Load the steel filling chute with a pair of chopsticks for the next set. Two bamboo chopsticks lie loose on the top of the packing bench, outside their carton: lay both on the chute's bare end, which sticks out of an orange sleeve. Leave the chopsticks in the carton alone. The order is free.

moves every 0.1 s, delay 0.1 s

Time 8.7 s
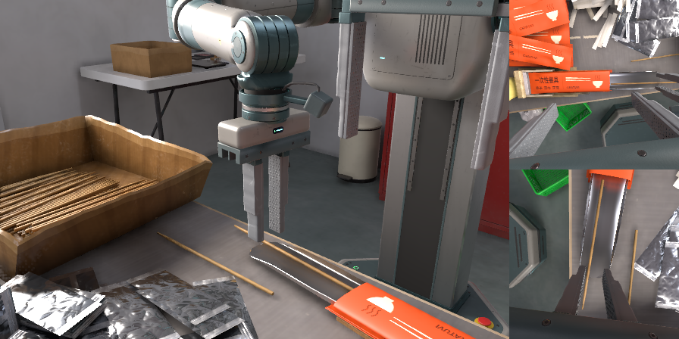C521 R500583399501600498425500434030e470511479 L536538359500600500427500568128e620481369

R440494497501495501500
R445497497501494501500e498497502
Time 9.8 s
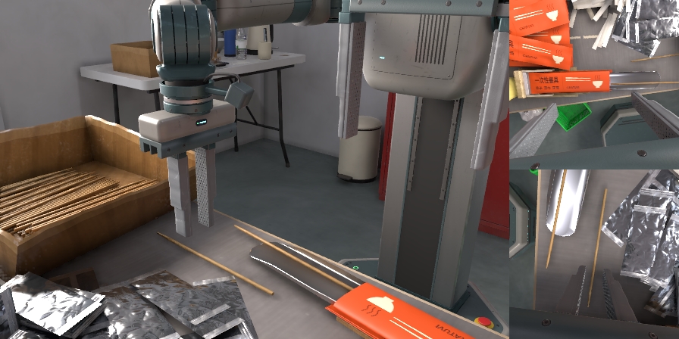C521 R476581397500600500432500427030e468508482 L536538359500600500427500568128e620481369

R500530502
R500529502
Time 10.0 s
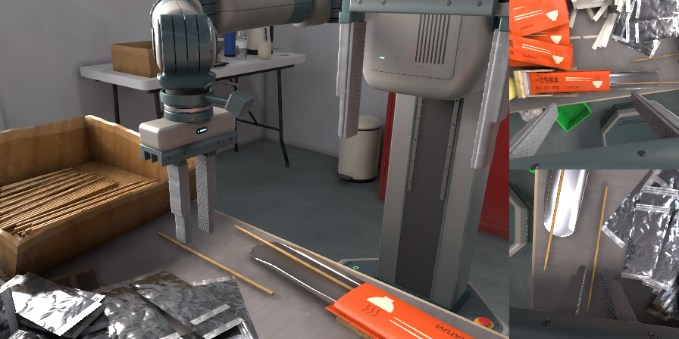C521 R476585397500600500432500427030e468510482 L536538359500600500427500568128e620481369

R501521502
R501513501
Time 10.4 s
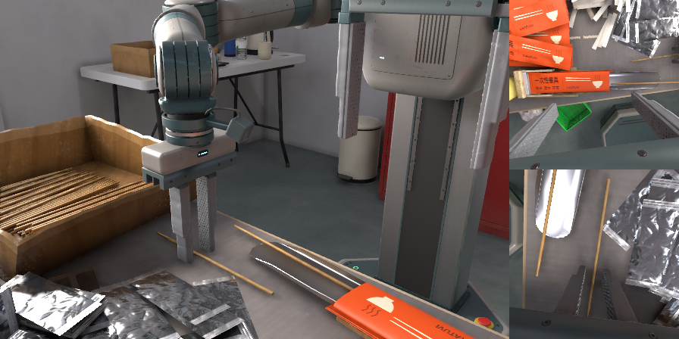C521 R476592397500600500432500427030e468515482 L536538359500600500427500568128e620481369

hold
R500499501500500500470
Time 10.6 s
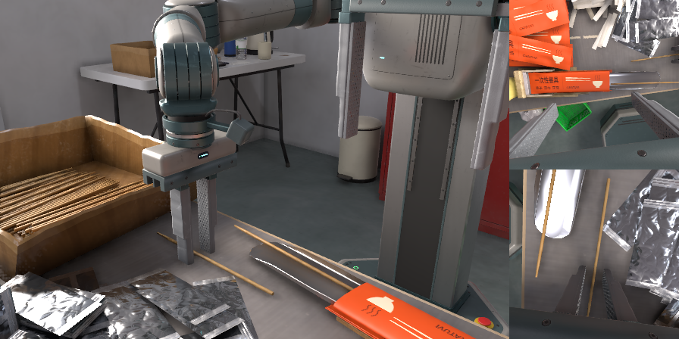C521 R476592397500600500432500427030e469515482 L536538359500600500427500568128e620481369

hold
hold
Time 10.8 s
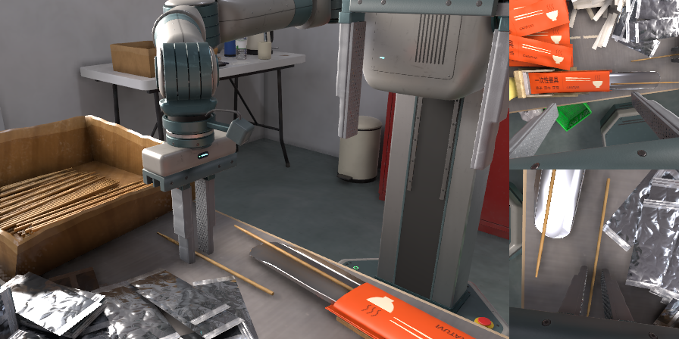C521 R476592397500600500432500427009e469515482 L536538359500600500427500568128e620481369

hold
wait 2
R500493502
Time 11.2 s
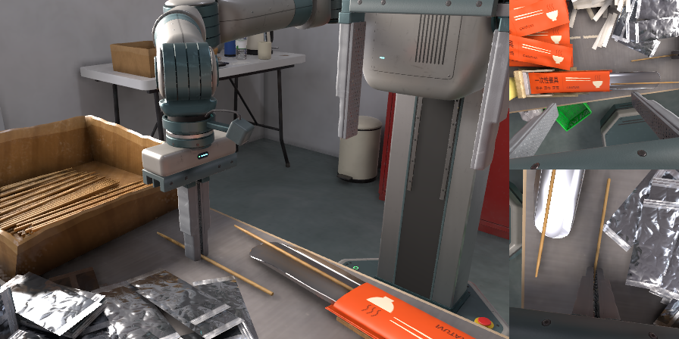C521 R476592397500600500432500427003e469515482 L536538359500600500427500568128e620481369

R502485502
R509475501500501500500e501485498
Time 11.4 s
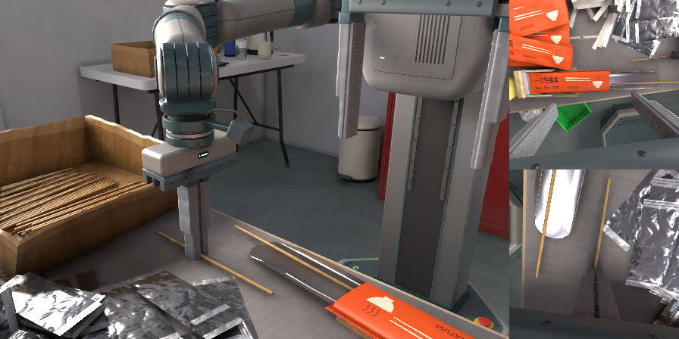C521 R476592397500600500432500427003e469515482 L536538358500600500427500568128e620481369

R520470501500502500500
R536477500500504500500
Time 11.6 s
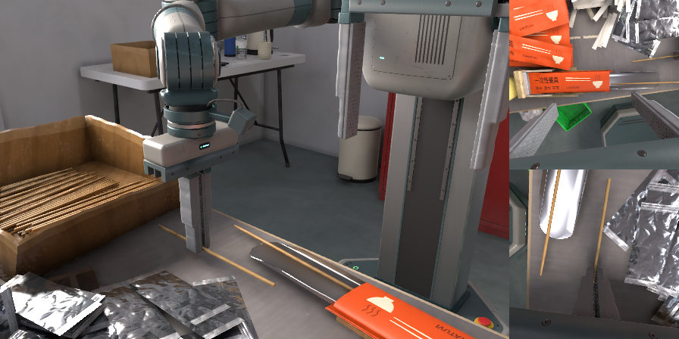C521 R477588397500600500432500427003e468513482 L536538359500600500427500568128e620481369

R550489499500505499500
R554500499500506499500
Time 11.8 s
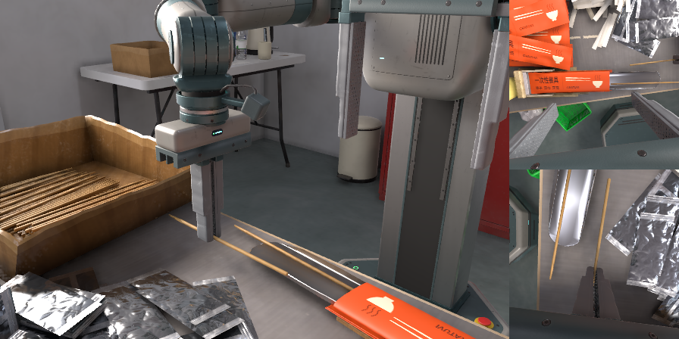C521 R483584397500600500430500429003e468510481 L536538359500600500427500568128e620481369

R550504499499506499500
R538504500499506499500
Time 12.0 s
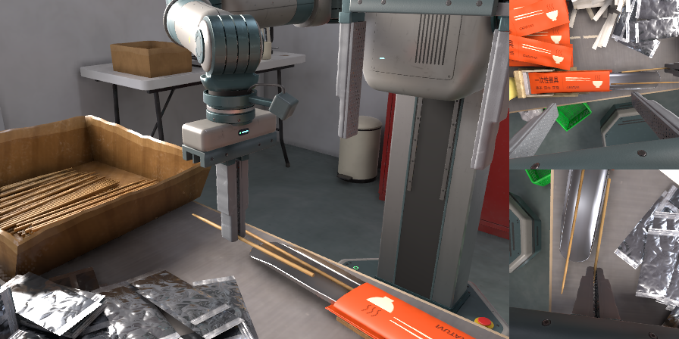C521 R492584396500600500428500431003e470510479 L536538359500600500427500568128e620481369

R527503500499505499500
R516501501500504499500
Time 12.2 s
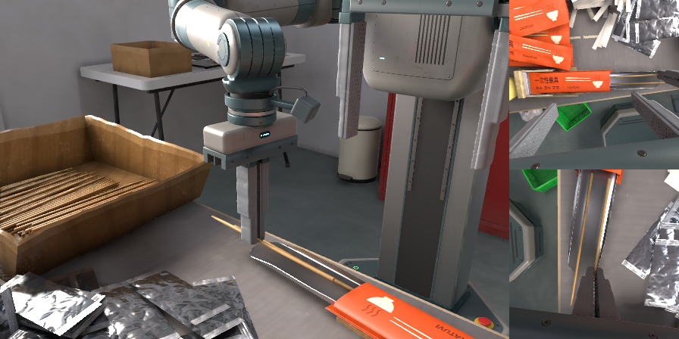C521 R498585396500600499425500433003e472511478 L536538358500600500427500568128e620481369

hold
hold
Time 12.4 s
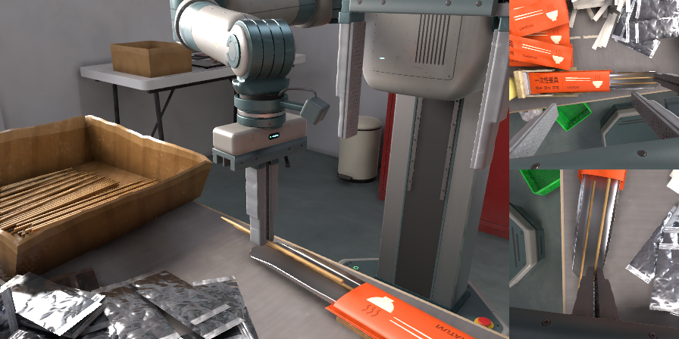C521 R501586396501600499424500435003e473512477 L536538359500600500427500568128e620481369

hold
hold
R500504501
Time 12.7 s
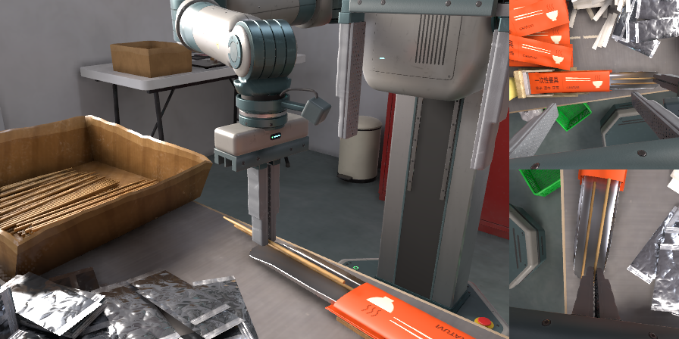C521 R501586396501600499424501436003e473512477 L536538359500600500427500568128e620481369

R500509501
R500512501
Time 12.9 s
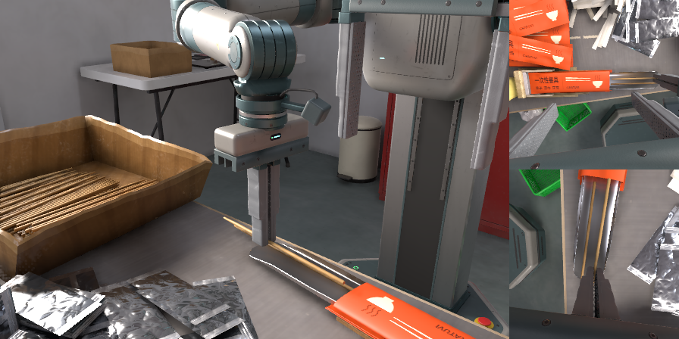C521 R501586396501600499424501436003e473512477 L536538359500600500427500568128e620481369

R500512501e502504499
R500509502e502502498
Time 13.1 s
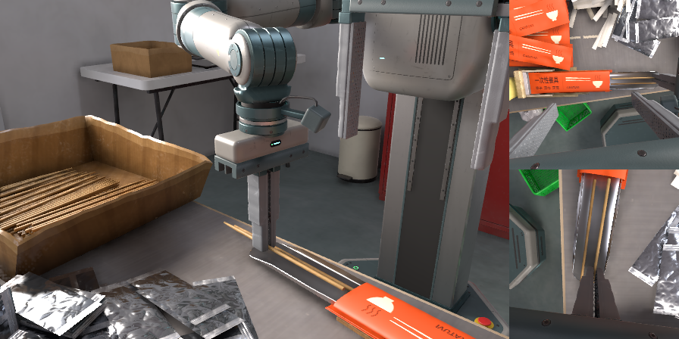C521 R501588396501600500424501436003e473513477 L536538359500600500427500568128e620481369

R500505502499500501510e501501499
R500502501499500500506e501502499
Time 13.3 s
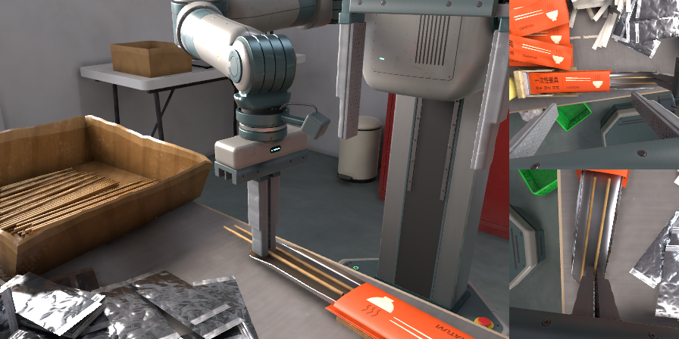C521 R501590396501600499424501436006e473514477 L536538358500600500427500568128e620481369

Re501505500
R499500501500500500500
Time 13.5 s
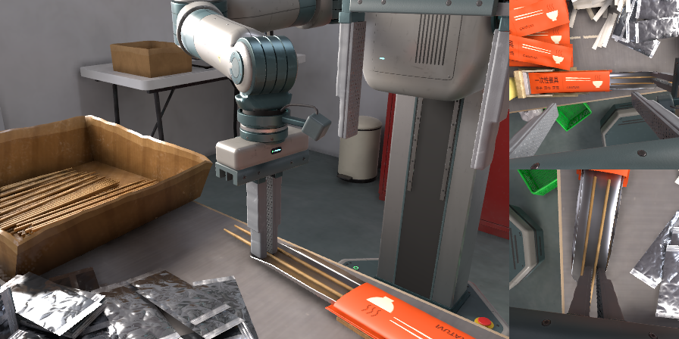C521 R501591396501600499424500435009e473514477 L536538359500600500427500568128e620481369

hold
hold
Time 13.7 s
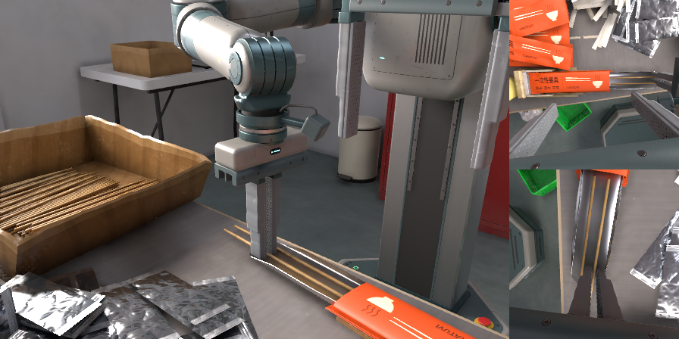C521 R501591396501600499424500436009e473514477 L536538359500600500427500568128e620481369

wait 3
R501492502
R501484502
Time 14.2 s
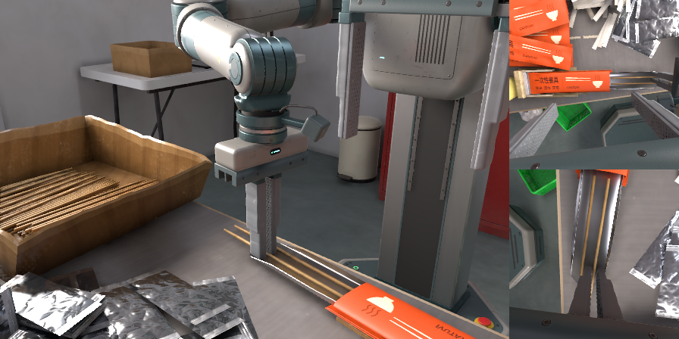C521 R501591396501600499424500435009e473514477 L536538359500600500427500568128e620481369

R500469501
R500456501500500500540
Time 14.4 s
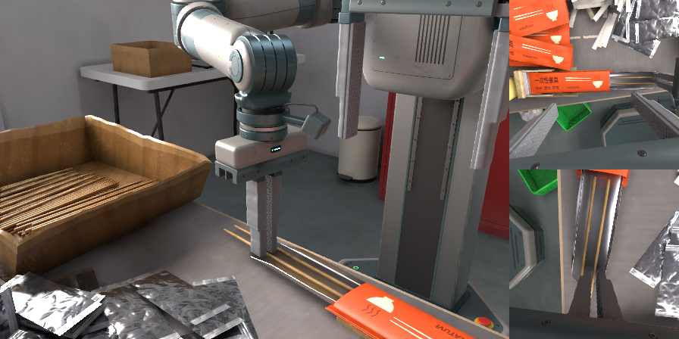C521 R501589396501600499424500435009e473513477 L536538358500600500427500568128e620481369

R500444501500500500540e499469499
R500439502500500500540e500465500
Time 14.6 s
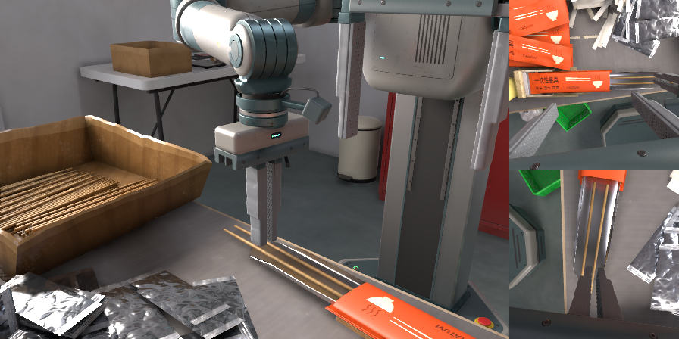C521 R501583396501600499424500435021e473510477 L536538359500600500427500568128e620481369

R500441501500500500540
R500448501500500500540
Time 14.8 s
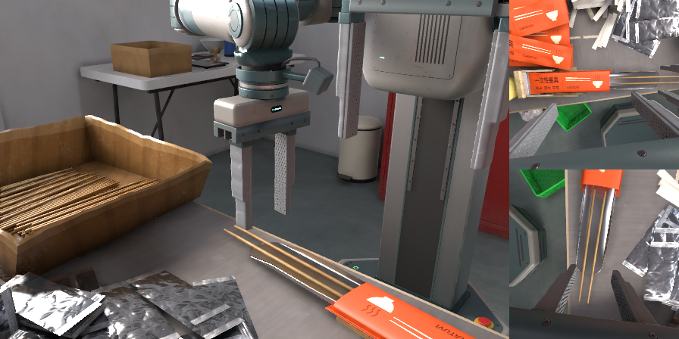C521 R501574396501600499424500435061e472505477 L536538359500600500427500568128e620481369

R500460501500500500539
R501472502
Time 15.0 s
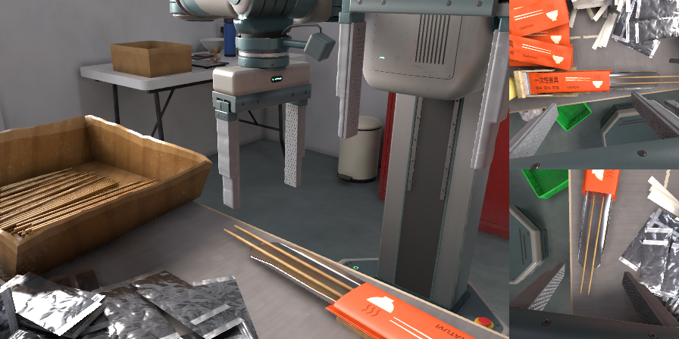C521 R501565396501600499424500435101e472500477 L536538359500600500427500568128e620481369

R500483502
hold
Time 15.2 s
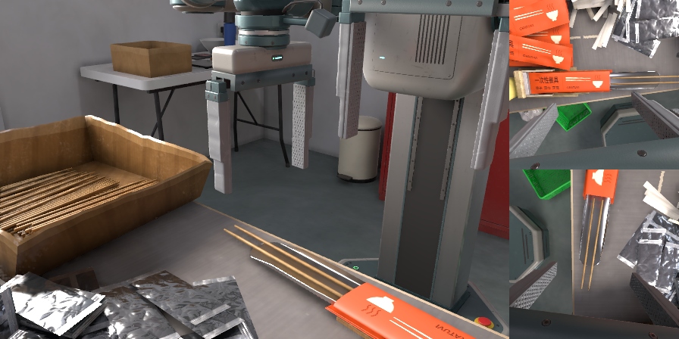C521 R501560396501600499424500435127e473497477 L536538358500600500427500568128e620481369

hold
hold
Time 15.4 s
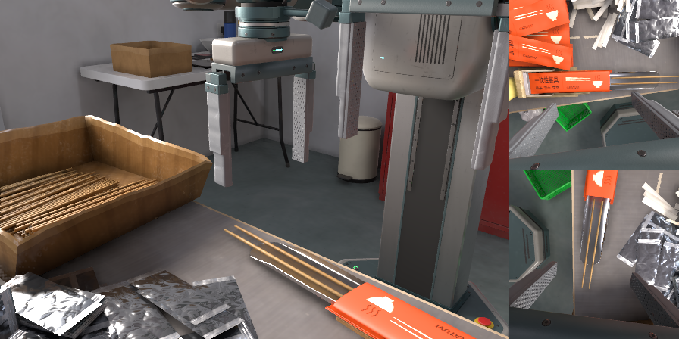C521 R501558396501600499424500435127e473496477 L536538359500600500427500568128e620481369

hold
hold
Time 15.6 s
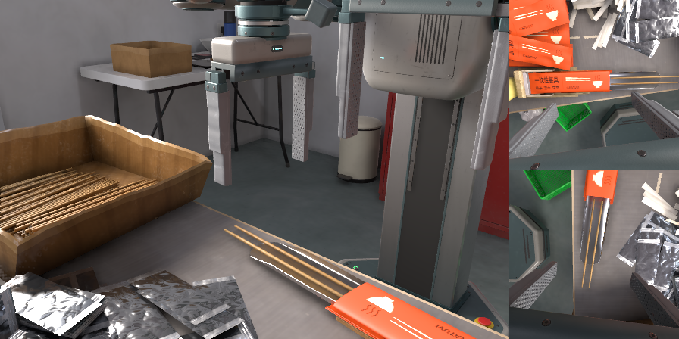C521 R501558396501600499424500435127e473496477 L536538359500600500427500568128e620481369

hold
hold
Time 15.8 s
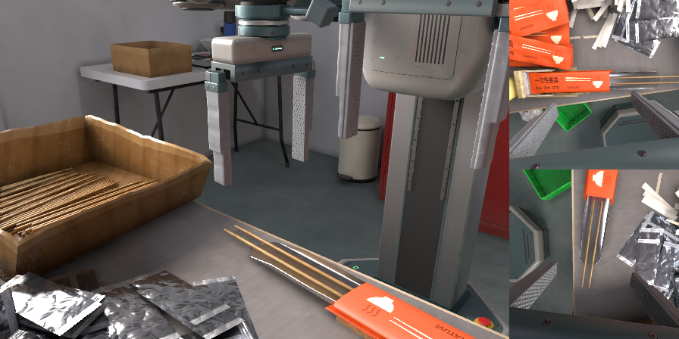C521 R501558396501600499424500435127e473496477 L536538359500600500427500568128e620481369

hold
hold
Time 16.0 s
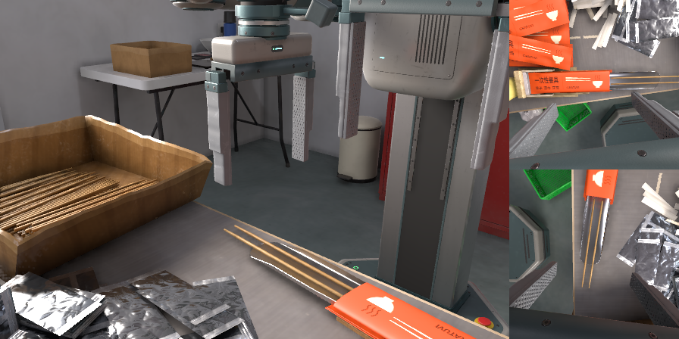C521 R501558396501600499424500435127e473496477 L536538359500600500427500568128e620481369

hold
hold
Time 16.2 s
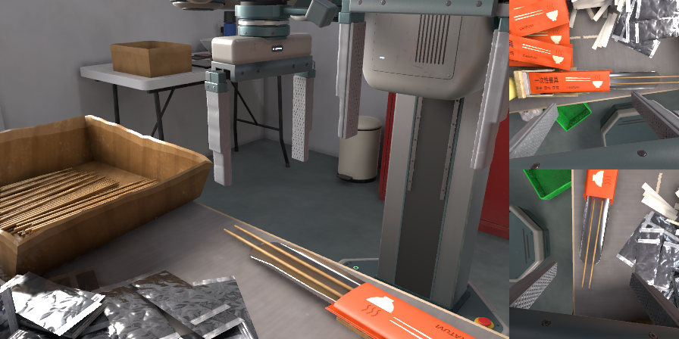C521 R501558396501600499424500435127e473496477 L536538359500600500427500568128e620481369

done
